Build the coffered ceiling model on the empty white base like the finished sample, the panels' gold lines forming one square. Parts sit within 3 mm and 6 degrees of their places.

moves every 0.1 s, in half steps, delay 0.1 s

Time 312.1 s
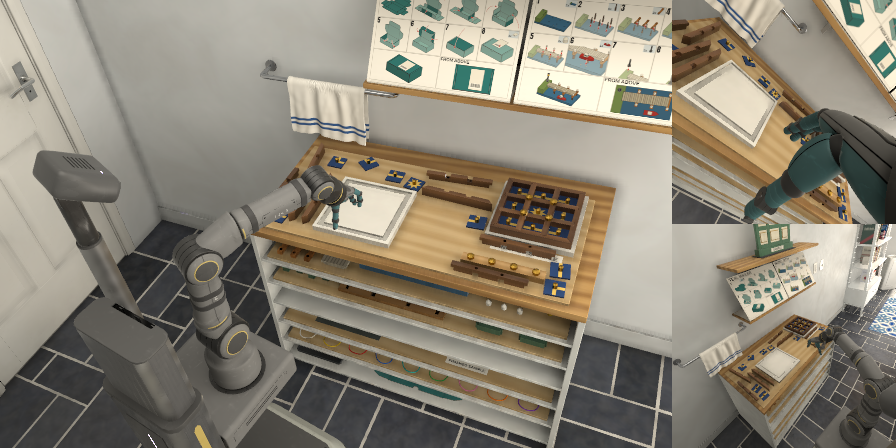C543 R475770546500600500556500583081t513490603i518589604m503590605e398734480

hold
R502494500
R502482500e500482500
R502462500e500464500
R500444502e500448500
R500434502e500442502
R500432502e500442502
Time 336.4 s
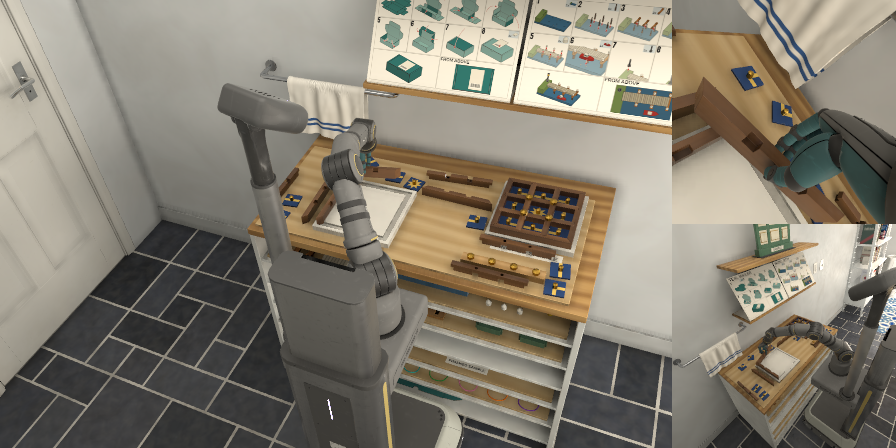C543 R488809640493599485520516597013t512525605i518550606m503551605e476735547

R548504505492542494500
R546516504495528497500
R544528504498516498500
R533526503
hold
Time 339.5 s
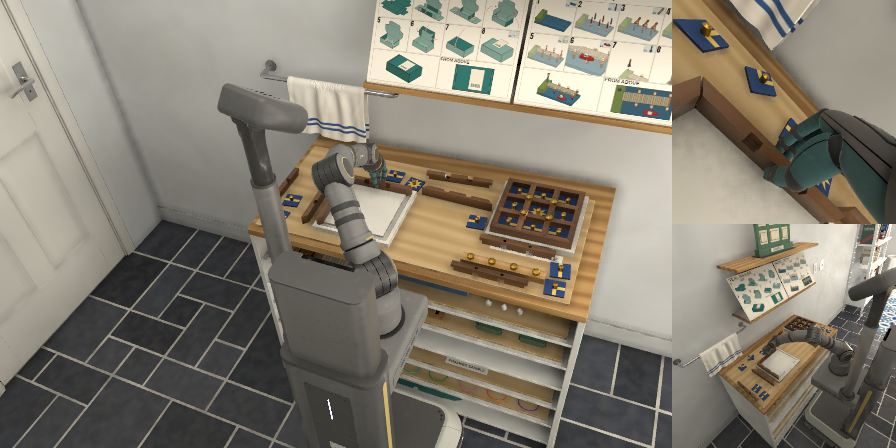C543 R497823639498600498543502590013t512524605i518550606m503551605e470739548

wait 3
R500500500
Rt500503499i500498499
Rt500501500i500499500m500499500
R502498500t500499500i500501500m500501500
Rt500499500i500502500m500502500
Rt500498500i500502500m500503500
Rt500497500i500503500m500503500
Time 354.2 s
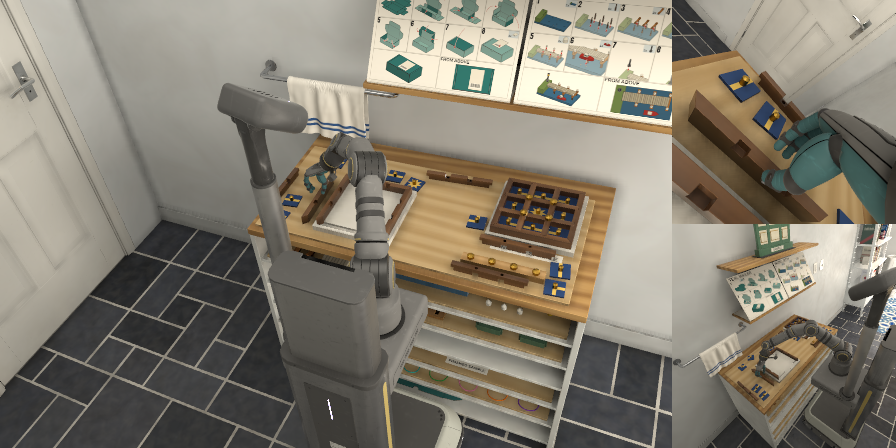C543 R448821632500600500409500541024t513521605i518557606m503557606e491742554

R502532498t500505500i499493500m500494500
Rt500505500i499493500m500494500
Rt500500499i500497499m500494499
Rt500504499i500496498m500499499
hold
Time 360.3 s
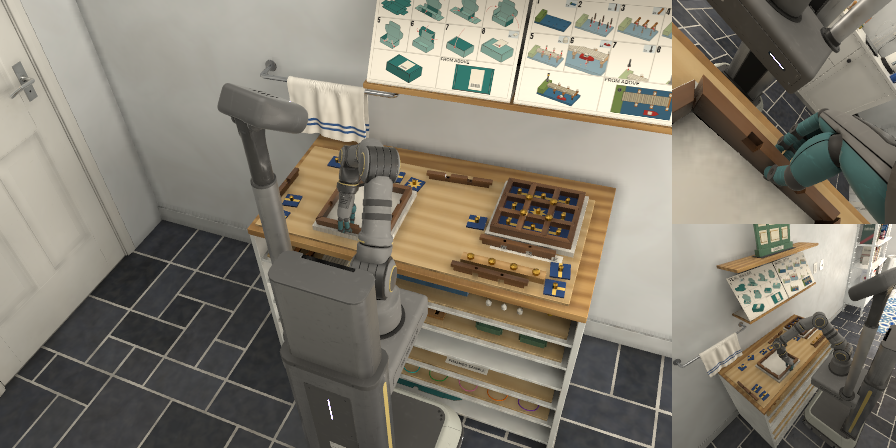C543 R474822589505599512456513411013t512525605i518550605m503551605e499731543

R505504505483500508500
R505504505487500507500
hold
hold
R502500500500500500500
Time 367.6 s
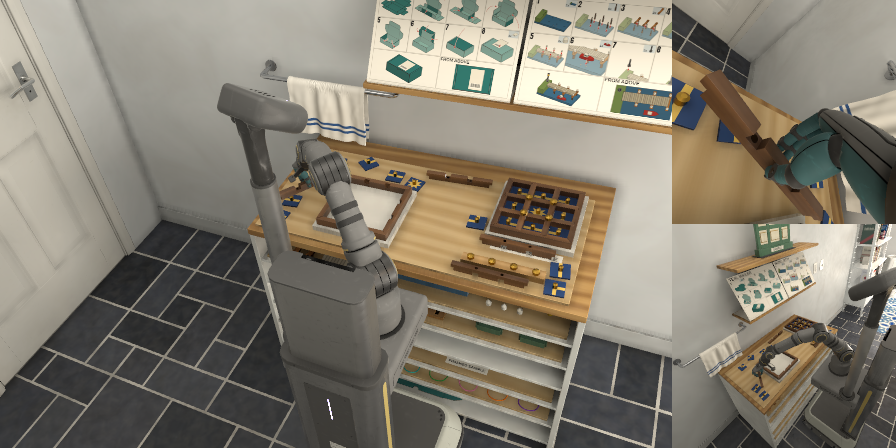C543 R442812631516599504451505587013t512526605i517551606m503552606e469732541

R578494453489552498500
R578492453489554496500
R579492453489554496500
R579492453488554494500
R579492453488552494500
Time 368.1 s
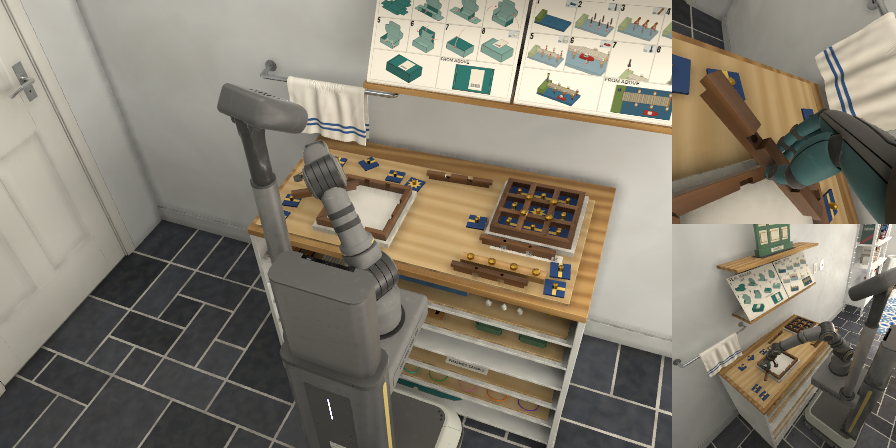C543 R457811622516598491485512598013t512526605i517551606m503552606e467727532

R579494453488552494500
R578494455490552494500
R569494462490552494500e482500484
R560496466488552494500
R552500469488546494500
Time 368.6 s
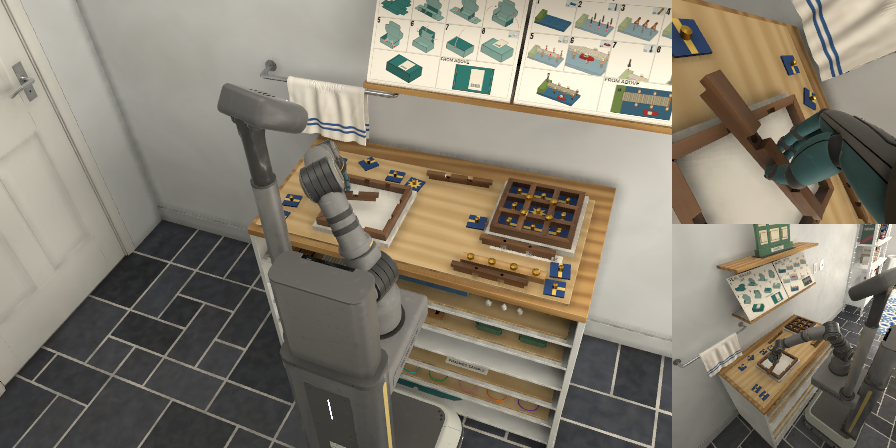C543 R471810614515597480516518597013t512526605i517551606m503552606e465725527

R551504472490540494500
R547518473493526495500
R542528476
R529526483
R516516490
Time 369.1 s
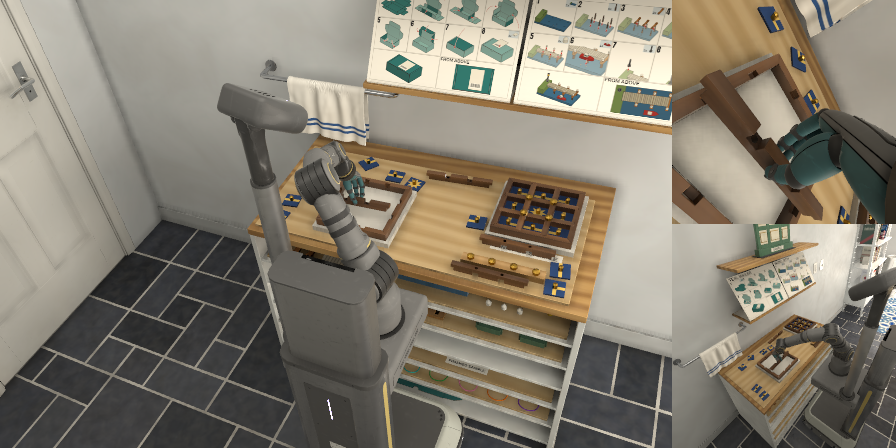C543 R480812607511595471540523589013t512526605i517551606m503552606e463726527

hold
hold
hold
R502506500500502500500
R502512502500504500500
R502518502500506498500
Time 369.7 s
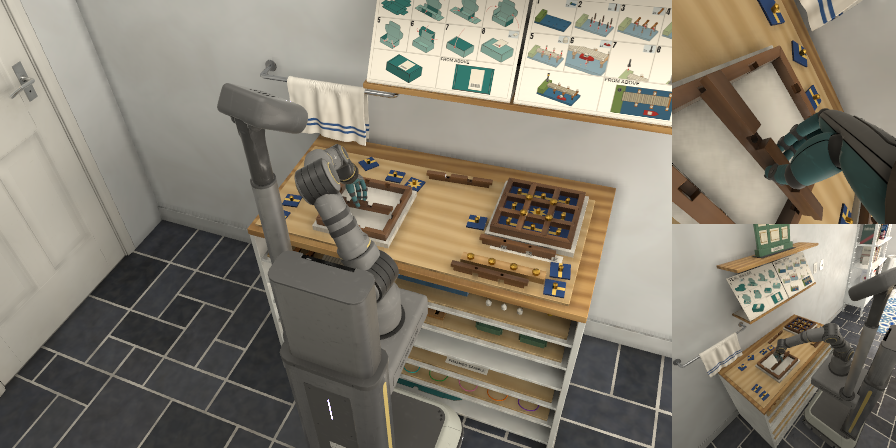C543 R482814606511595470541523588013t512526605i517551606m503552606e463726527

R502520502
R504520499498504498500
R504520499498504500500
R502516500
R502514500500502500500
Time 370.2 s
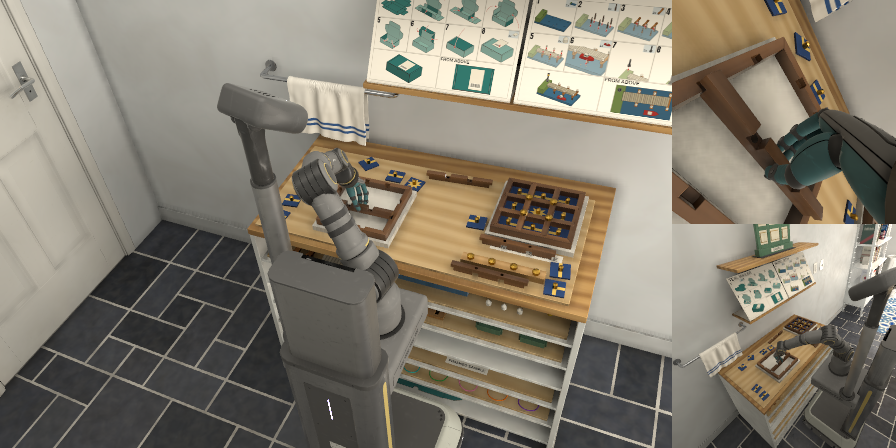C543 R482818606511594469544523587013t512526605i517551606m503552606e461728529

R500510500
R502510500
R502508502
R505506503502500500500
hold
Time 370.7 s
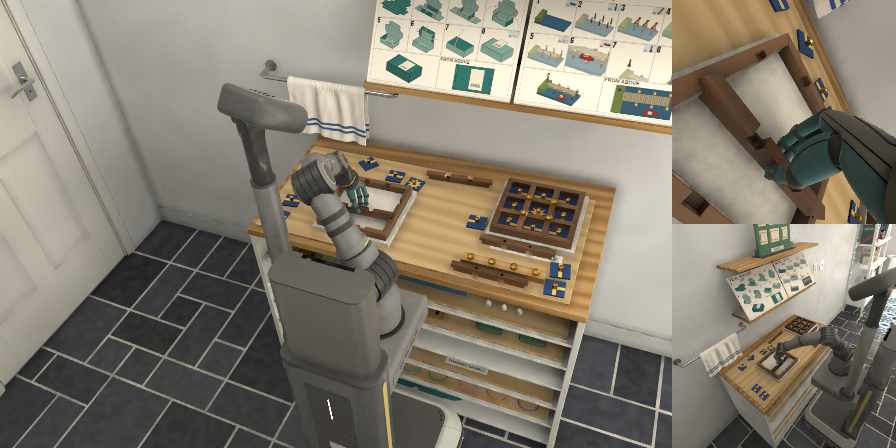C543 R482820607511594469544523587013t512526605i517551606m503552606e460729530

R505500503505500497500
R502504500517500492500
R499508496528500487500
R499510494530500487500
R499510494526500488500
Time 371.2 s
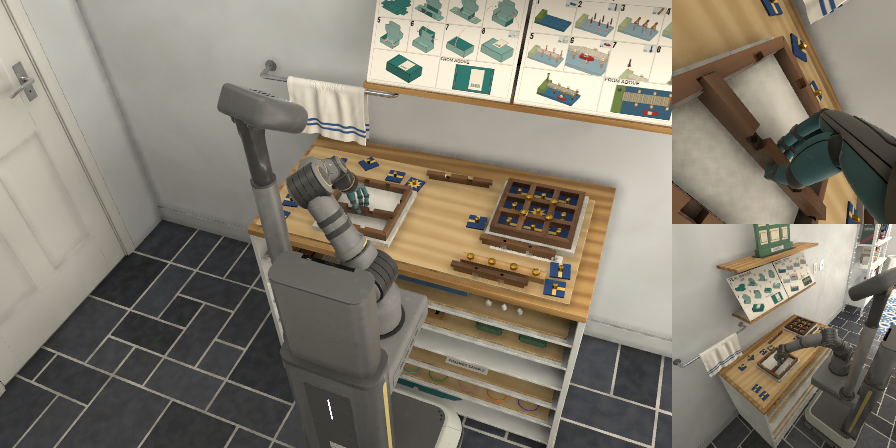C543 R482821607515596478545513588013t512526605i517550606m503552606e457729528

R499510496519500492500
R499508496515500493500
R502506498511500495500
hold
hold
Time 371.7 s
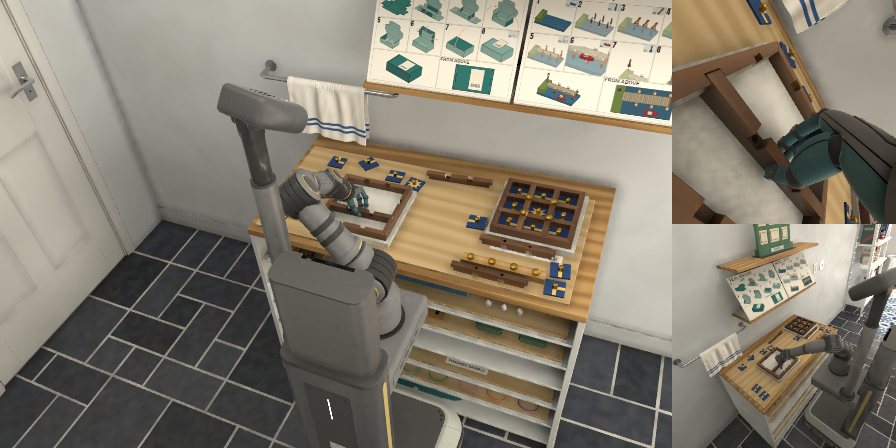C543 R482823607521597490546500589013t512526605i517550606m503552606e450732523

hold
hold
Rt501503500i500498500
R502498500t501500500i500499500m500499500
Rt500499500i500501500m500501500
Rt500499500i500502500m500502500
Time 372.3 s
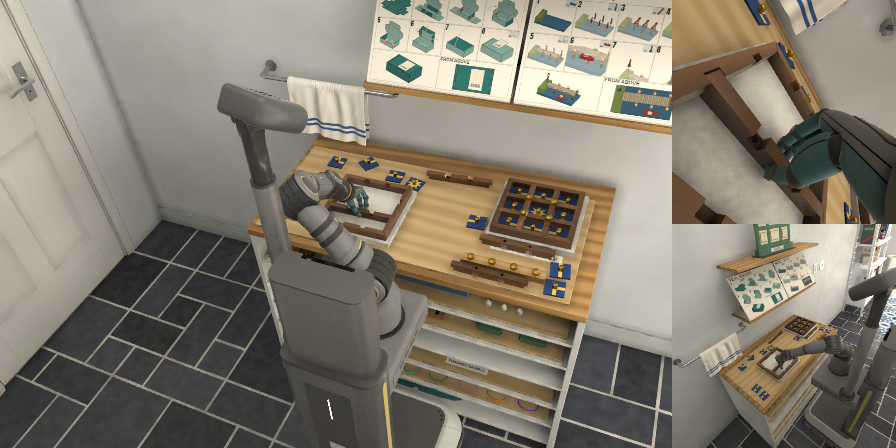C543 R482823607521597491546499589014t512525606i517551606m503552606e449733523

Rt500498500i500503500m500503500
R502496500t500497500i500503500m500504500
R502480500t500495499i500506499m500505499
R504460501t501497499i500504499m500503499
R520442508
R543436519500498502500i500502500m500501500
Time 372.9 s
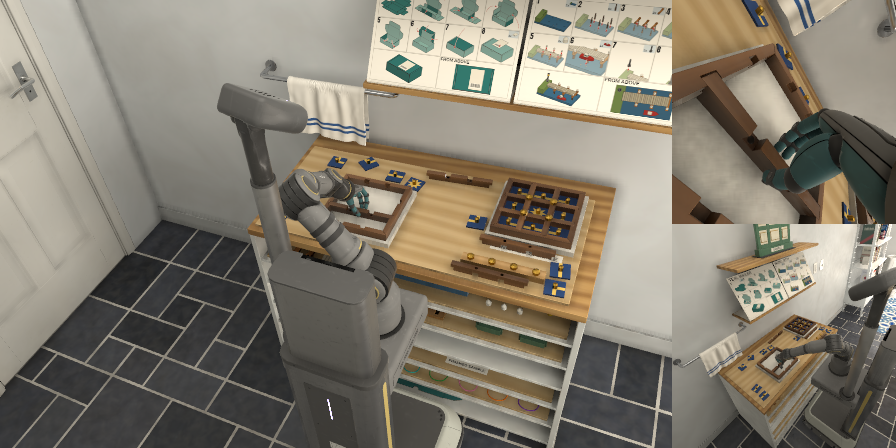C543 R482821607521597491546499589024t512520605i517557605m503558605e450732522

R577452534t500499500m500501500
R607476545501496504500
R625496553501496504500
R634504557501496506500
R637506559503496505500
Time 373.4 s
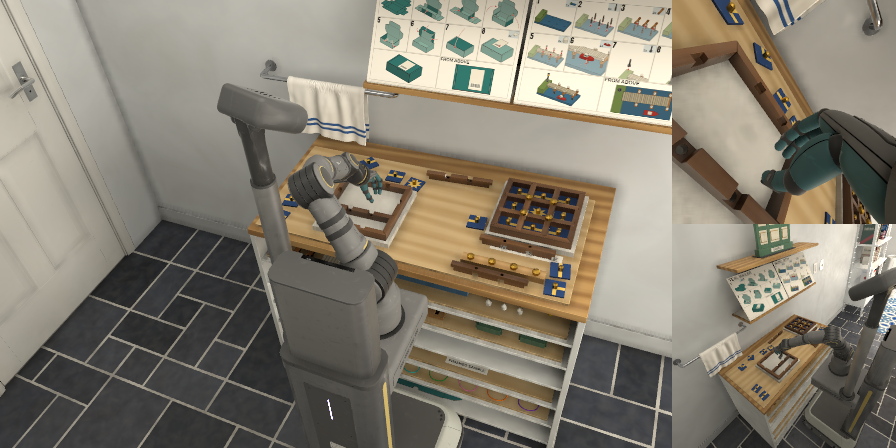C543 R496813613520598491544500590027t513520605i518559605m503559605e460727527

R639508558503496505500
R641508558503494505500
R641508558503494505500
R641508558503496505500
R641508558503496505500
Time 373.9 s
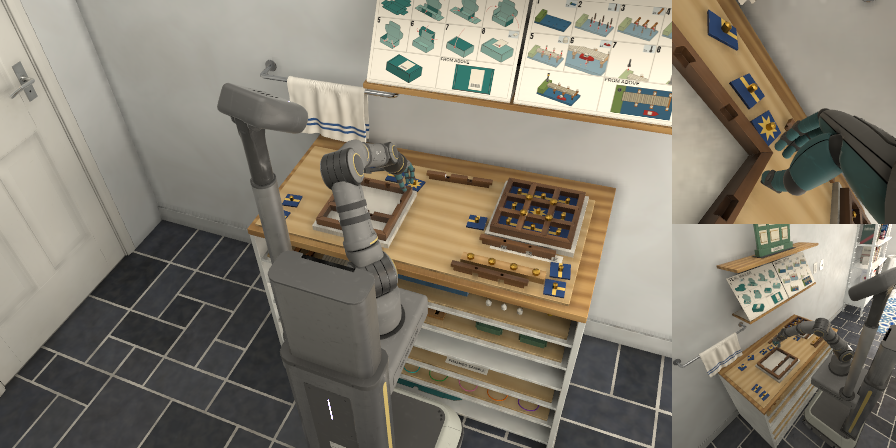C543 R521815624516598492541500591027t513519605i518559605m503559605e479729540

R641508558503496505500
R641508558505496505500
R636510555505496505500
R627512551505496505500
R604518540503496505500
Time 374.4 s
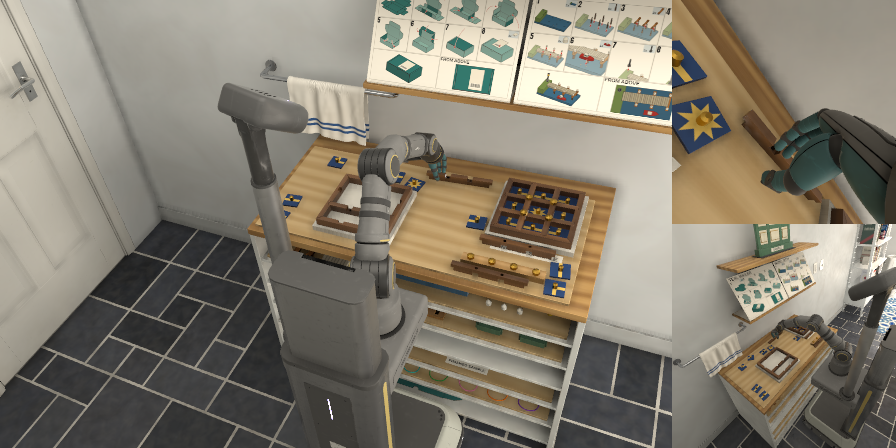C543 R548816636513599494538500592027t513519605i518559605m503559605e500738550

R577522530
R547520516
hold
hold
hold
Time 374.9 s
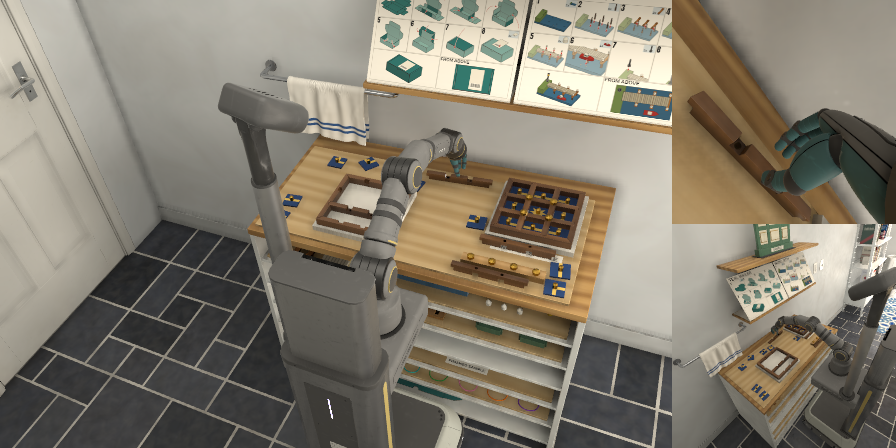C543 R562820642511599496537500593027t513519605i518559605m503559605e512749554

hold
R498514502
R497528503t500504500i500497500m500498500
R497540503500498498500t500506500i500495500m500496500
R498542500t500506500i500495500m500496500
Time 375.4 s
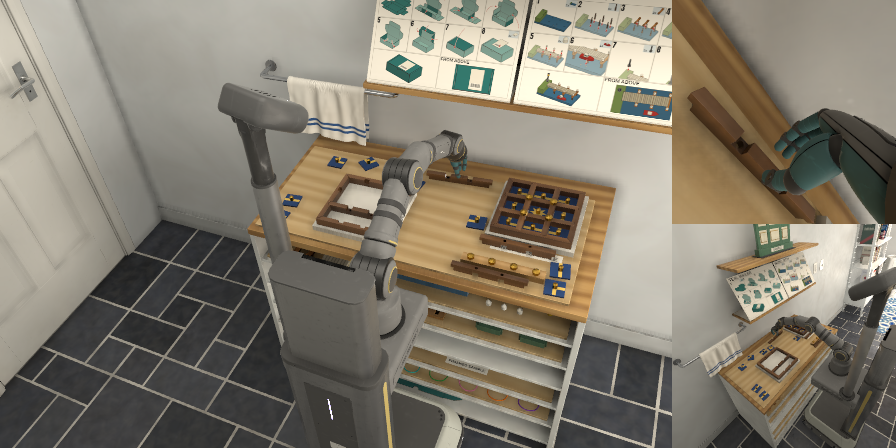C543 R562822642511599496537500593024t513521605i518557605m503558605e512750555

R500532500t500505500i500495500m500496500
Rt500505500i500495500m500496500
Rt500505500i500495500m500496500
Rt500500499i500499500m500495501
Rt500504499i500498499m500500499
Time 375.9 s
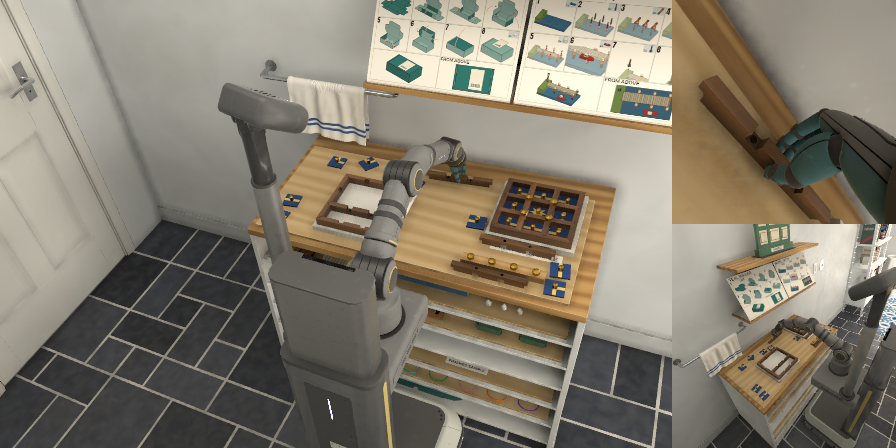C543 R562827642512599496536499593013t512526605i518552606m503552605e513752556

Ri500497499m500501499
hold
hold
R498482498m500499500
R493462497
